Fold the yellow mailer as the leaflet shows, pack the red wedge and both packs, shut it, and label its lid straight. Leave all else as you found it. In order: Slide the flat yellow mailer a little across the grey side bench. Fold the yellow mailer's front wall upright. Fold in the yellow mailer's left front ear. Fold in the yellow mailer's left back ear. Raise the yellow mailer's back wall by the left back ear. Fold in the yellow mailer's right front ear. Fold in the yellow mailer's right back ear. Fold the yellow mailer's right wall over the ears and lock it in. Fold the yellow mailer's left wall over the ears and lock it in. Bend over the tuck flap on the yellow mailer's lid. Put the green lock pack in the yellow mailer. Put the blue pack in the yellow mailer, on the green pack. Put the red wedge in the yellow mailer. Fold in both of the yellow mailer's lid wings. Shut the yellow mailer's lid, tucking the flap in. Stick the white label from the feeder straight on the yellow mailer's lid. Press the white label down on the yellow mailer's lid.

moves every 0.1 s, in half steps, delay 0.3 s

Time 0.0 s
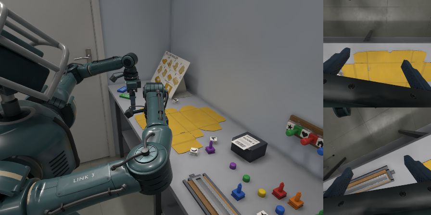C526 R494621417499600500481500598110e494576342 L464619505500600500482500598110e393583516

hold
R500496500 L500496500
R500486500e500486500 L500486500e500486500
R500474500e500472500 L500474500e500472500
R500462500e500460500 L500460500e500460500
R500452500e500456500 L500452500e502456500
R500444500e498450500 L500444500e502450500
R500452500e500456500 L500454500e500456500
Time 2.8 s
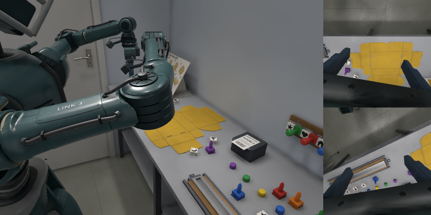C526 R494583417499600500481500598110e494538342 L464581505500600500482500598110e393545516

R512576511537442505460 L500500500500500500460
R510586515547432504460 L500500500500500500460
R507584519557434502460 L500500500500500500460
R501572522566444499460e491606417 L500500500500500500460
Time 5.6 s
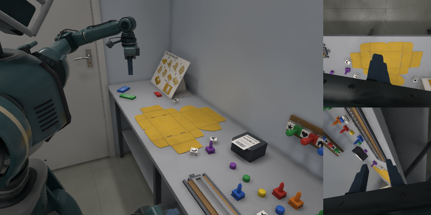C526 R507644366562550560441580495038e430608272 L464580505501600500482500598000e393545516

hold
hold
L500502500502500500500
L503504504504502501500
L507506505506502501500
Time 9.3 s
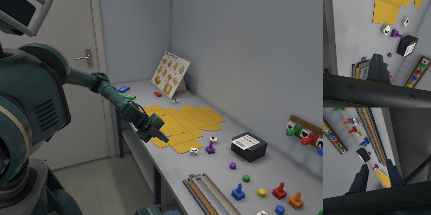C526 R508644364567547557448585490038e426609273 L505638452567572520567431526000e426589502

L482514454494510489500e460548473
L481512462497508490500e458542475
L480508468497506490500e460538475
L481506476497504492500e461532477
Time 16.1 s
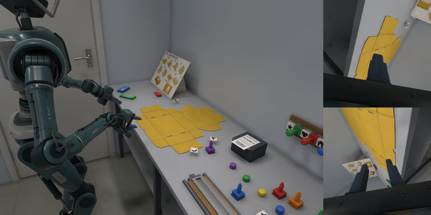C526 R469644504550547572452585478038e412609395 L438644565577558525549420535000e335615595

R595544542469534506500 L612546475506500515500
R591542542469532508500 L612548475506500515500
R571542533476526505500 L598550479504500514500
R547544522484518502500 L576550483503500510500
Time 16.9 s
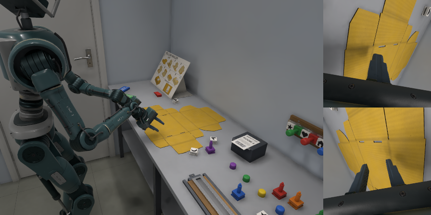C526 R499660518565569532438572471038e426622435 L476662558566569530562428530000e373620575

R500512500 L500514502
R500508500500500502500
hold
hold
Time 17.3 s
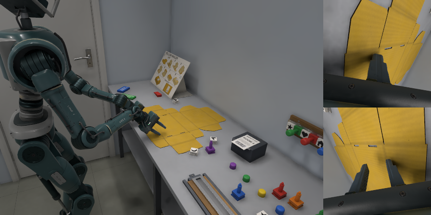C526 R500666518566569530438572471038e425623438 L478668557565569531563428529000e376620572

R486506498 L486510498
R471508496 L471510496
R455508492 L455510492
R444508491 L444512491
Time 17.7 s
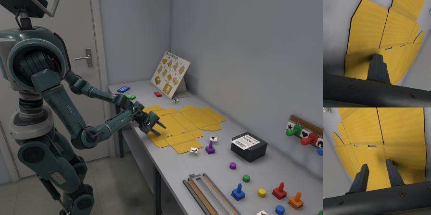C526 R500666518565569531437572471037e425623438 L478668557566569531562427529000e376620572

R442508490 L440512490
R444508489 L442512490
R450510491 L448512491
R461510493 L457512494
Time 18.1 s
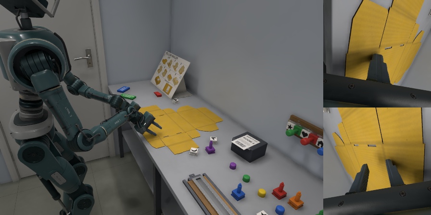C526 R493666517566569531438573471037e421624435 L472668556566568531562427529000e370622573

R475510495 L471512498
hold
hold
hold
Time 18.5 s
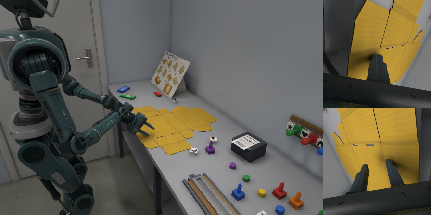C526 R484666515566569531438573471037e415626431 L463668554567568531561427529000e362623575

R481492493 L477494495499500504500
R466480485502496498500 L456478490497500505500e474498518
R453478482514486486500 L425472494493502505500e448496535
R449490483526476472500 L400478504489502506500
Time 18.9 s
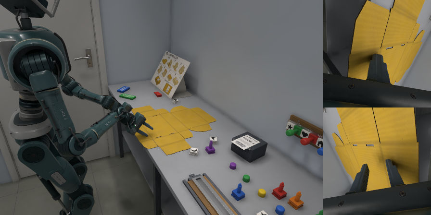C526 R483666515566569531438573471037e415626431 L461668554566568531562427529000e361624575

R444500486534472465500 L382486510485502508500
R446500489536470465500e400490451 L383490514485502508500
R455506494532472469500e389500489 L401506514487502506500
R466510501525476474500e378510537 L425524510489502506500
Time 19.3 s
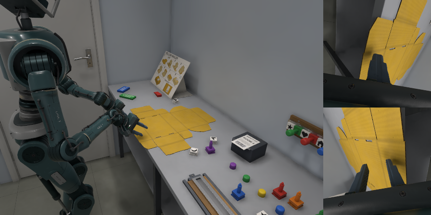C526 R474663512569559542447581473038e407625420 L447664553564572527565431532000e351623582

R475516506519480479500 L445538510493502505500
R496524515511488488500 L471552508496500503500
R515528524 L493560505
R526516527502500498500 L504540501
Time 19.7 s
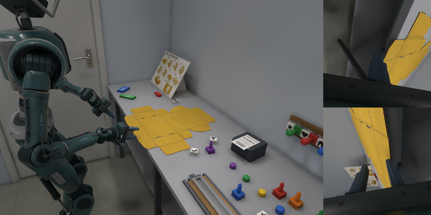C526 R465664510568531566471595486038e386625417 L427665555561577518568437537000e334618590

R519508520500500500462
R510502511500500500500
hold
hold
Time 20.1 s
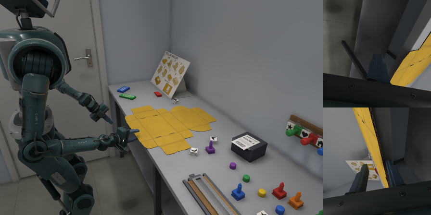C526 R467668514566524571476597489038e377627431 L423675556560578517569438538000e330617590

hold
hold
hold
hold
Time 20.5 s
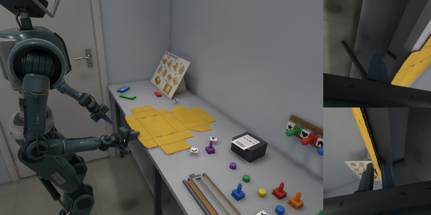C526 R467670515566525571476596489011e378628431 L423675556560578517569438538000e330617590

hold
hold
R494490499495500511500
R481482495491500521500
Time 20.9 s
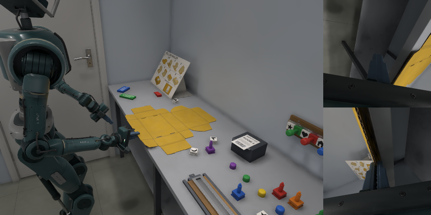C526 R467669515566524571477597489003e378628432 L423674556560578517569438538000e331617590

R461486483485500534500
R446492473481498541500
R430494473481498541500
R419494483485498534500
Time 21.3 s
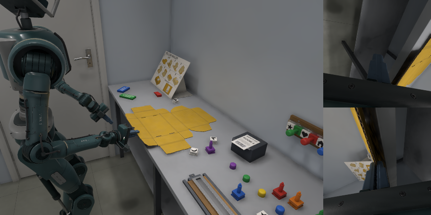C526 R466666515565530569471595487003e388626420 L423674556560578517569438538000e331617590

R426498494491498521500 L500500500
R443502500 L500498502
R468502504 L504488512
R488500504 L505476524
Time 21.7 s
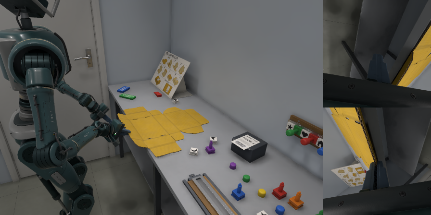C526 R453663511555553565449583476003e407617404 L423675556560578517569438538000e331617590

L512464531
L520456530
L528450516
R500504500499498504500 L534450501
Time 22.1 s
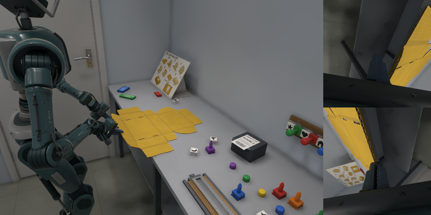C526 R445663510554555564447581475003e404617403 L424672559560578517569438538000e331616592

L540454482
L540462470
L539472460502500502500
L534484453505500503500
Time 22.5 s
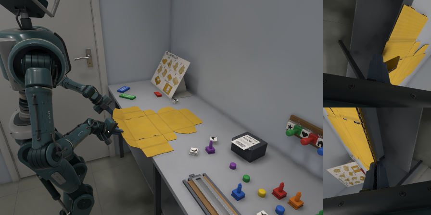C526 R446663511554555564446581476003e404617403 L429663562560578517569438538000e334614595

L527496446506500503500
L518510443506502503500
L507524447506502503500
L498532454506500503500
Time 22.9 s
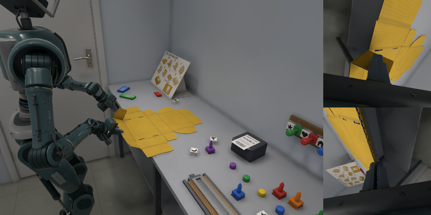C526 R446663511553555564446581475003e404617403 L437656555559578518570439537000e345619589

L492530471
L492522487
L493514495
L494506497
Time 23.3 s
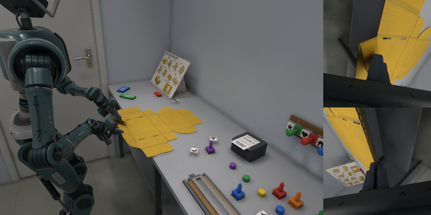C526 R446663510553555564446581475003e404617403 L439660544558579522571438534000e350624580

L497476496e511496507
R500498502 L501442496
L508416497
R500498500 L509414505
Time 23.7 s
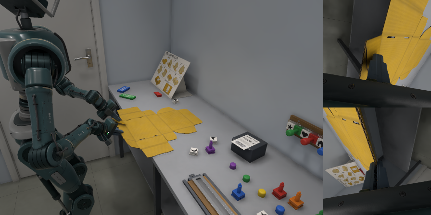C526 R445664510553556564446580474003e404617403 L438662543558578523570437534000e350624579

R500484500500500500500 L511420521492498499500
R498468498502500498500 L516424540482496498500
R498450498503500494500 L520416558471494498500
R498440498503500494500 L524404569465494497500
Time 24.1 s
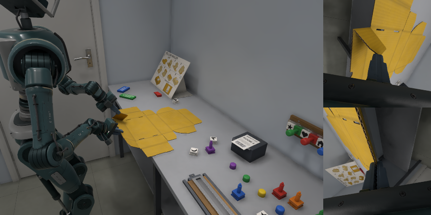C526 R445663511553556564446580475003e405617403 L439647542557579522571438534000e355623580

R498434500505500491500 L529402579461494497500
R498434500505500491500 L533416582460492499500
R496434501505500491500 L548460588458494504500
R496434499505500491500 L559508593457496508500
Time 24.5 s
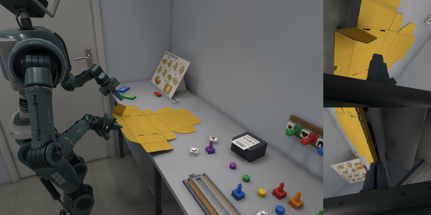C526 R445654510555552565449583476003e405615401 L443630554558581510569445547000e357619587

R498436498505500489500 L565546590457496512500
R498436500505498489500 L564562584459498514500
R498444500505498491500 L563572580462498515500
R498456500505500493500 L563574576466498515500
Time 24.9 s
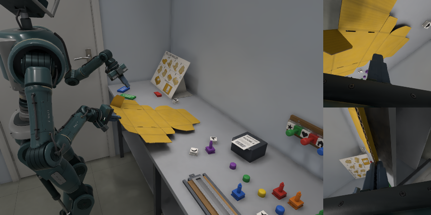C526 R445640510558547567455587479003e405614399 L453621572556582488567463564000e359614594

R500476500 L555582559467500513500
L542590539469502512500
R500498500 L524598513473502510500
L511596492479502509500
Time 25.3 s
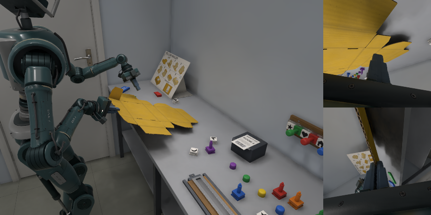C526 R444628510560541568460590481003e406613398 L466634590548581466569489572000e369610595

L507584475485502508500
L510562466491502505500
L512536466496502503500
L510514472
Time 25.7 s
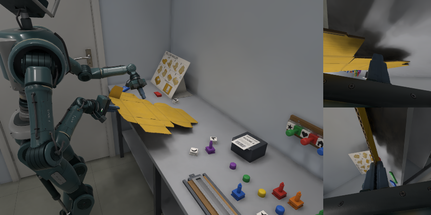C526 R444627510561541568460590481003e406613398 L472653595542575449570509571000e381606592

L508502483500500500500
hold
hold
hold
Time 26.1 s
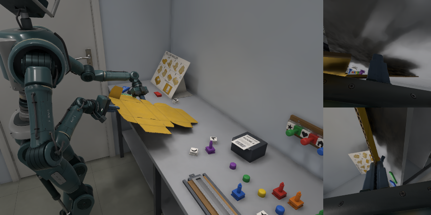C526 R444627510561541568461590481003e406613398 L474661588539574445570514570000e386605588

R500510502504500497500 L505486505508502497500
R500520502503500495500 L510474511515506492500
R498526500503500494500 L512466511519506489500
R500528498501500494500 L513470504517506490500
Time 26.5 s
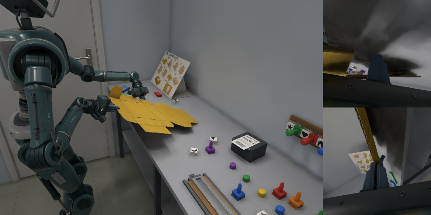C526 R444627510561541568461590481003e406613398 L474661587539574445570514570000e386605587

R500530498501500494500 L514472496517508492500
R500532500501498494500 L513478492519508491500
R500544500503498492500e476506503 L511492490521510489500
R500558500505500489500e463510509 L507512491525514489500
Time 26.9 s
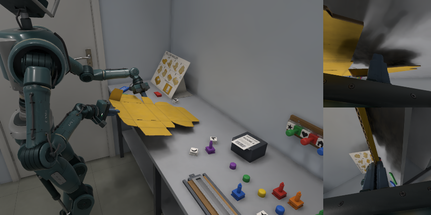C526 R444633510563537569464592484003e402613397 L477655589542577453574500567000e384606589

R500566500504500487500e452514517 L507522491527516488500
R498568500504500487500e448516521 L507522491527516488500
R498568500505500489500e457516524 L503524492527516488500
R500566500503500492500e475514524 L503522492527516490500
